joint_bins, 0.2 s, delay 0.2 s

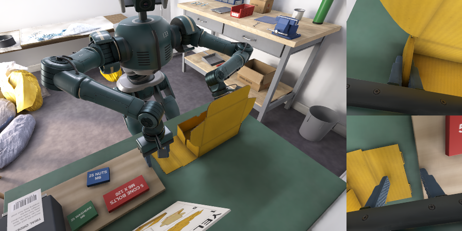R joints 108 38 -119 85 -73 73 -139, 525 -221 25, 1 2 -100, 1 -100 -2, 60. L joints 77 36 -85 110 -140 81 -103, 548 121 26, 66 2 -76, 2 -100 0, 9. Torso joints 280. Base. Camera 890 -380 580, -63 39 -67, 54 84 -1

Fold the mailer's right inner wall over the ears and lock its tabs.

125 125 128 127 127 126 130 142 128 128 128 127 128 128 128 0 128 128 128 128
